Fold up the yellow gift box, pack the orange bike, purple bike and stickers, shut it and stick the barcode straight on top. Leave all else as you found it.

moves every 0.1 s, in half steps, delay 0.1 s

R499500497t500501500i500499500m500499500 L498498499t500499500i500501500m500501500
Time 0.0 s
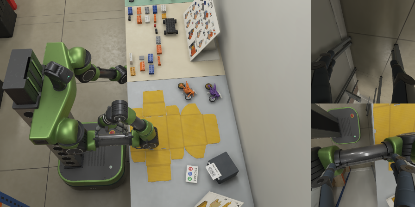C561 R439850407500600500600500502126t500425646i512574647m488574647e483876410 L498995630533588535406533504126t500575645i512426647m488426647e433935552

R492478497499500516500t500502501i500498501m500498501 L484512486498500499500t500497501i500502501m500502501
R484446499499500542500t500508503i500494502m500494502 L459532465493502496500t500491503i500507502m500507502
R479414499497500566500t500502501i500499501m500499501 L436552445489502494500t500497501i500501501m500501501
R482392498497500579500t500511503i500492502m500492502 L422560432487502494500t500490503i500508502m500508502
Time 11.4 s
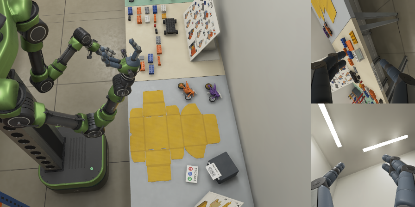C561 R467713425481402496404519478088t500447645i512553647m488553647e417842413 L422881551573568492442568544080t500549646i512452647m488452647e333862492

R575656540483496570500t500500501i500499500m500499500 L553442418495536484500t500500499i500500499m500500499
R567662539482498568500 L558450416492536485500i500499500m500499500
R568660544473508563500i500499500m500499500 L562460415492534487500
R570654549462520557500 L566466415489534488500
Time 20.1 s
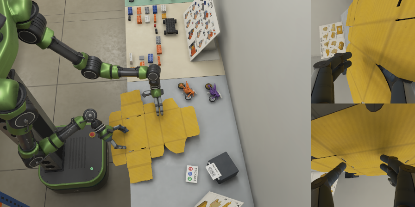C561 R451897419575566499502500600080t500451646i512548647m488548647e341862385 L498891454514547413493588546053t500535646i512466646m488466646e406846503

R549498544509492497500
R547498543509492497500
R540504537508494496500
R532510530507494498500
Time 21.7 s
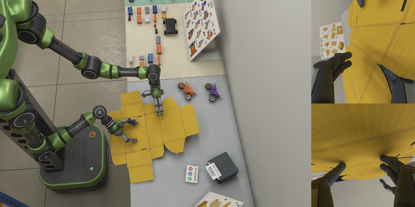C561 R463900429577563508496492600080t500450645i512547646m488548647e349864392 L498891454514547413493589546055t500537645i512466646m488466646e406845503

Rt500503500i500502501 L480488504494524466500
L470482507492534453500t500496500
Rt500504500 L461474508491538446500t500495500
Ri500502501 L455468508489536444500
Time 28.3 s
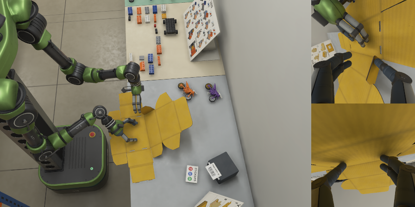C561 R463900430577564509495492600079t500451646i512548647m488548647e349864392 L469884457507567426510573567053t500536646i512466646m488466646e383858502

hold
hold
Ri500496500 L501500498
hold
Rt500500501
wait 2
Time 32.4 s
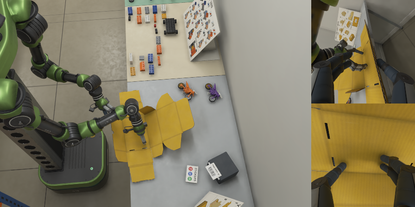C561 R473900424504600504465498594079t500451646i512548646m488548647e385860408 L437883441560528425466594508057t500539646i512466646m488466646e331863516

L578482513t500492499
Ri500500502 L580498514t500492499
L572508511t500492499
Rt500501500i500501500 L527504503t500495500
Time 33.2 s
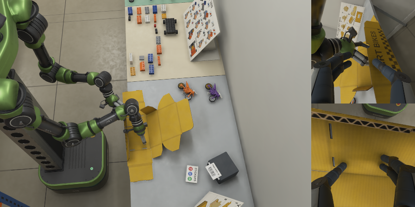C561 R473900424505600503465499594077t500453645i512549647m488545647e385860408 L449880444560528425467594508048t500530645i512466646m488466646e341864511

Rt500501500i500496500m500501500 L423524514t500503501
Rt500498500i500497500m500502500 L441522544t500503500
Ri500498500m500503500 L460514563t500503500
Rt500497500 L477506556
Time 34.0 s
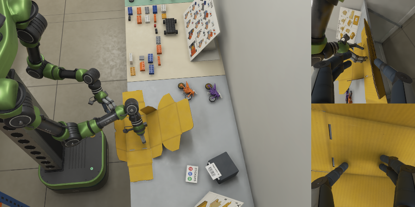C561 R472901424505600503465499594074t500456645i512547646m488545647e385860409 L433884452560528425467594508053t500535645i512466646m488466646e323861515

Rt500497500
Rm500501500 L499502502504500499500
L508512515525494500500
Ri500500501 L515524530551488500500
L523532544571484501500
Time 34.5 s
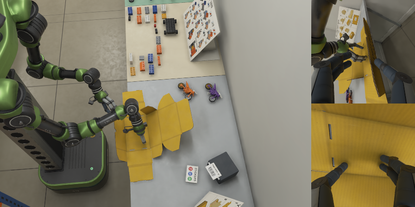C561 R472901424505600503465499594075t500455645i512547646m488546647e385860408 L434885453561533428467593514053t500535645i512466646m488466646e325861516

L528532547576484500500
L542512539559494501500
L552492526536508499500
L563478508518524502500
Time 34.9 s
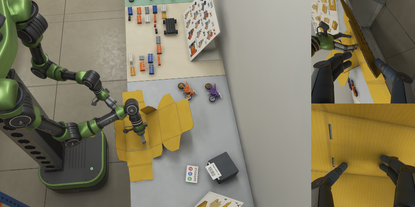C561 R472901424504600503465499594076t500454645i512548646m488546647e385860408 L439890461564556447465582544053t500536645i512466646m488466646e334863515

L567474495511536504500
L562476479511546504500
L553480463511554504500t500499500
L540486450513560504500t500498500
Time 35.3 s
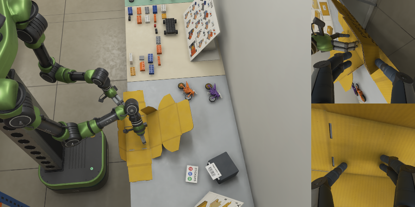C561 R473901424504600503465499594077t500453645i512548646m488546647e385860408 L449886460552561440473578556054t500537646i512466646m488466646e349865508

L526492441516564503500
L511500434516560503500
L500508430514556503500t500498500
L487516432510548501500t500498500
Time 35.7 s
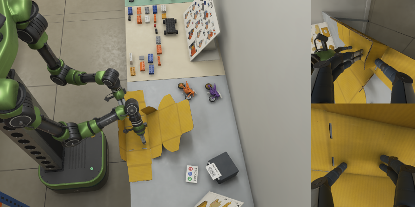C561 R473901424504600503465499594077t500453645i512548646m488546647e385860408 L453885452532567432490573567054t500536646i512466646m488466646e360864504

L479522436508540501500
L476524452504528499500
L478520465
L479518476500510500500
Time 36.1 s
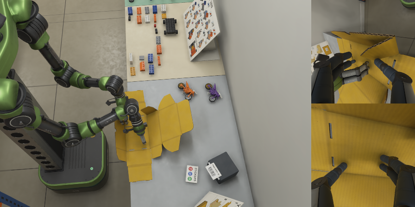C561 R473901424504600503465499594077t500453645i512548646m488546647e384860408 L450889441514571431507569572052t500535646i512466646m488466646e366863501

L482512485
L492484506498496499500
L501454528498486499500
L497428546494474498500
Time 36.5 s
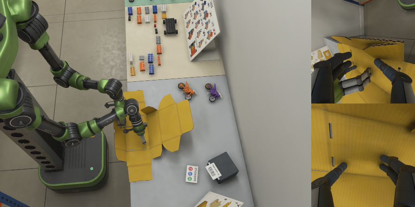C561 R473901424504600503465499594077t500453645i512548646m488546647e384860408 L448889440513570430508569571052t500535646i512466646m488466646e364863501

L486418554492468497500
L469416555489462494500
L459420552486462491500t500501499
L465442537488470492500t500501500
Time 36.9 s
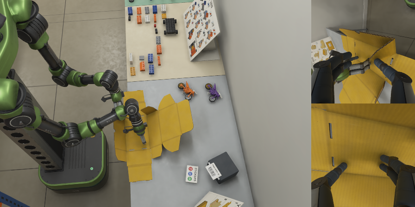C561 R473901424504600503465499594077t500453645i512548646m488546647e384860408 L446877448527567431497572569052t500535646i512466646m488466646e358864505

hold
hold
hold
hold
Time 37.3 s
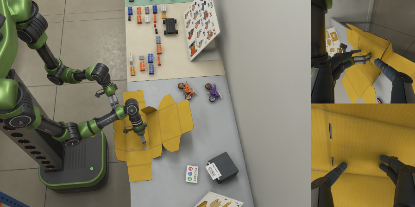C561 R472901424504600503465499594077t500453645i512548646m488546647e385860408 L443871451536563431492575565053t500536646i512466646m488466646e354865506

hold
R497478484506496502500
R499452466515494507500t500502500i500496500m500498500
R502438437530490512500t500507500i500495500m500496500
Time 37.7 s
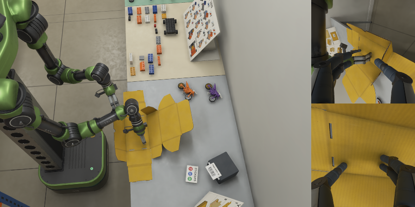C561 R472900423503600504464497593077t500453645i512548647m488546647e385860408 L443871451536563431492576565053t500536646i512466646m488466646e354865506

R504442413540486518500t500513500i500491500m500491500 L501498498503504499500
R503452396549482523500t500502500i500497500m500497500 L515496499517520493500
R506458388553480524500t500505500i500495500m500495500 L533494496530540487500
R513464386557478525500t500498500i500498500m500499500 L546494494542556482500
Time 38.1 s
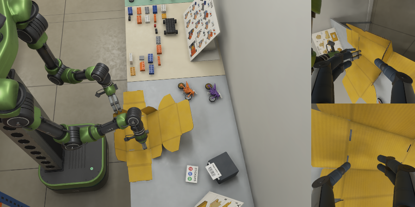C561 R473892412494597522460477589062t500462645i512541647m488540647e388860403 L443871451535564432495574567053t500536646i512466646m488466646e355864506

R523472387559476526500t500502500i500496500m500496500 L551494492547564480500
R542486394561472527500t500503500i500498500m500498500 L552496490549566479500
R560500404561470527500t500509499i500494499m500494499 L553496488549566479500
R572512425554474522500t500502500i500498500m500498500 L550500483547562478500
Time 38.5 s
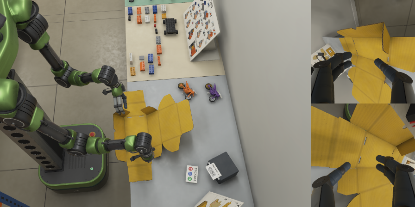C561 R477887393472580552455441567057t500463645i512538647m488537647e405851389 L452871450519579441530552580053t500536646i512466646m488466646e370862499

R577518448545478517500t500509499i500491499m500491499 L547504480545558479500
R571524475532486511500t500498500i500499500m500499500 L541508478542554482500
R563526506519492506500 L539510477540552482500
R549526523t500495501 L535510478533546484500
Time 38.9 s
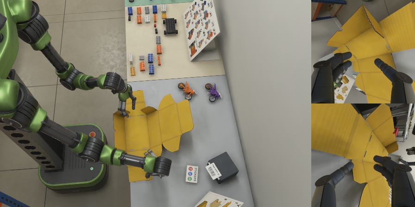C561 R488889386458563565455423546045t500469645i512532646m488532646e420839381 L459872447512589455557531576053t500536646i512466646m488466646e376860494

R535520528 L527508484525534487500
R516514539 L523518482523532489500
R496506564 L528536478528538486500
R485502571 L528564478528538486500
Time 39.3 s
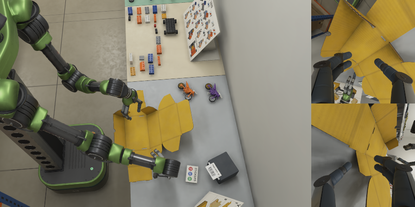C561 R495893390456560567456421542052t500464646i512534646m488534646e428830381 L465874444510595470576513564053t500536646i512466646m488466646e380858489

R484498554 L520590485520528490500
L508608494
L501618498
L499604502
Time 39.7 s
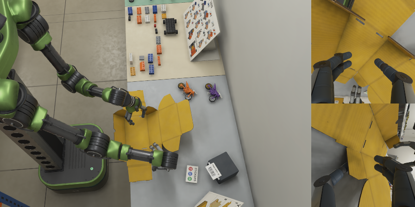C561 R494893398457561567456421543052t500464646i512534646m488534646e425835385 L468888442510597479585502552053t500536646i512466646m488466646e377859490

L497576501
L497546503
L497522501
hold
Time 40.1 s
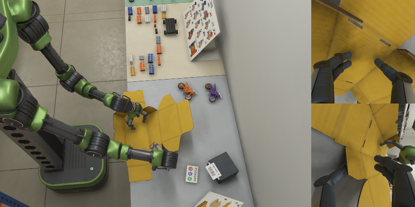C561 R493893398456561567456421543052t500464646i512534646m488534646e425835385 L468900442511597479585502552053t500536646i512465646m488466646e376859491

Li500500501
hold
Li500500502
hold
hold
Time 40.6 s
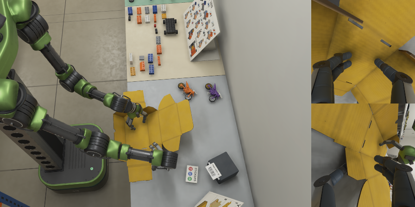C561 R493893398456560567456421543052t500464646i512534646m488534646e425834385 L468900442510597479585502552053t500536646i512466646m488466646e376859491

R480480496498504499500
R460462493498508499500
R439456499497518497500
R429458510495526496500 Li500500502
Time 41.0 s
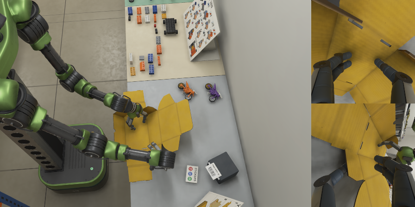C561 R489889397460562568457422545053t500464646i512534646m488534646e419841385 L468900442510597479585503552053t500535646i512466646m488466646e376859491

R430466527493540496500
R437472544491552495500
R453480558489564494500t500502499
R470488566489572494500
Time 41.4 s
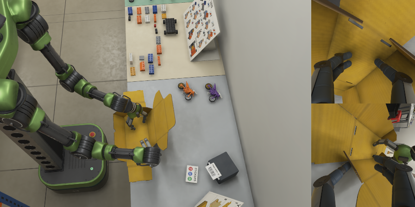C561 R480885403480566572468426559053t500463646i512534646m488534646e402853389 L468900442510597479585503552053t500536646i512466647m488466646e376859491

R487496570491576497500t500503499
R499506571492578497500t500503500
R513516570494578500500
R522524566496576499500 Li500499501
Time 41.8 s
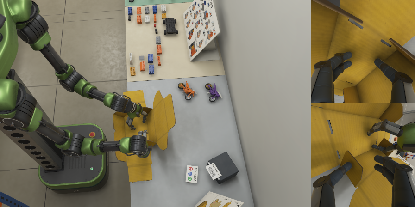C561 R479886414512570570495430571052t500465645i512534646m488534646e389859395 L468900442510597479585503552053t500536646i512466647m488466646e376859491

R525526553498560499500
R522524535500544500500
R520520523502530501500
R515514513502518501500 Li500499502
